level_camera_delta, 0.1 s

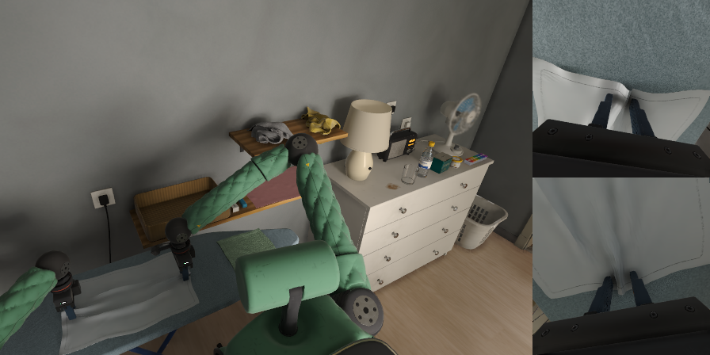R -263 983 883, 0 100 0, -47 0 88, 31. L -591 983 712, 0 100 0, -46 0 89, 31. Base. Camera 975, 2 53 85, 100 -4 0

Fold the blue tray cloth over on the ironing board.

R500502500500500500493 L499503500500500500494 B500500500
